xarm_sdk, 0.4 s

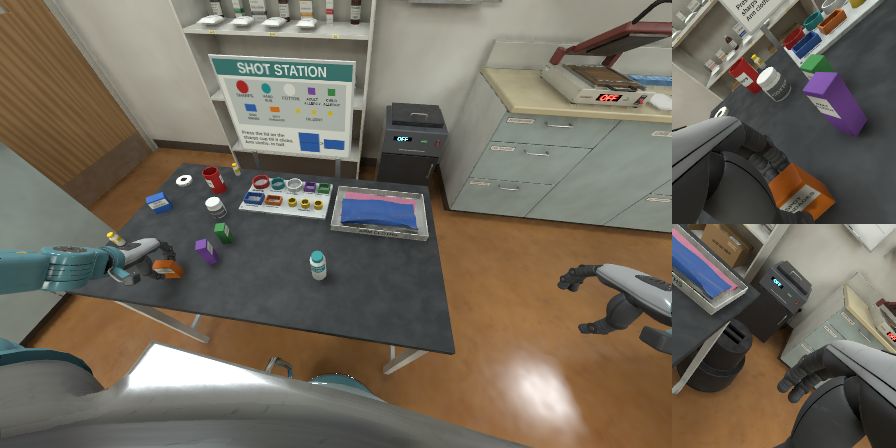R 357 -377 203, 0 0 -100, 100 -1 0, 62, tips 15 8 124, 21 86 125, 4 85 125. L 310 543 52, 0 0 -100, -97 -23 0, 37, tips 15 -21 124, 21 -72 125, 4 -74 125. Base. Camera 125 17 608, 61 14 -78, 22 -98 0
right.set_servo_cartesian([356.5, -376.6, 203.1, 179.9, 0.1, 89.7])
right.set_gripper_position(551)
right.move_thumb(14.7, 8.2, 124.4)
right.move_index(21.4, 85.5, 125.1)
right.move_middle(3.9, 85.3, 125.5)
left.set_servo_cartesian([309.8, 542.9, 51.6, -179.9, 0.1, -76.5])
left.set_gripper_position(330)
left.move_thumb(15.4, -20.9, 124.2)
left.move_index(21.3, -72.0, 125.3)
left.move_middle(4.4, -74.4, 125.0)
base.move(0.0, 0.0, 0.0)

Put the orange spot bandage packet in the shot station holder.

right.set_servo_cartesian([356.7, -376.3, 203.1, 179.9, 0.1, 89.7])
right.set_gripper_position(555)
right.move_thumb(14.8, 8.4, 124.4)
right.move_index(21.3, 85.3, 125.1)
right.move_middle(4.1, 84.9, 125.5)
left.set_servo_cartesian([310.1, 543.4, 51.8, -179.9, 0.1, -76.5])
left.set_gripper_position(252)
left.move_thumb(15.5, -26.9, 124.0)
left.move_index(21.3, -65.6, 125.1)
left.move_middle(4.1, -69.1, 124.9)
base.move(-0.1, 0.2, 0.0)
